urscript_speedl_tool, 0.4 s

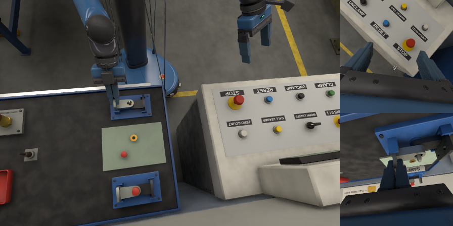R -129 605 222, 8 76 -65, 99 0 13, 7. L 333 482 368, 44 76 -47, -73 0 -68, 94. Base. Camera 676, 10 95 29, 99 -10 0

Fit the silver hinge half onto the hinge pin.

speedl(in_tool([-0.001, 0.000, 0.001, 0.01, 0.00, 0.01]), a=5) # right
rq_move(190) # right
speedl(in_tool([0.000, 0.000, 0.000, 0.00, 0.00, 0.00]), a=5) # left
rq_move(0) # left
set_base([0.000, 0.000, 0.000])
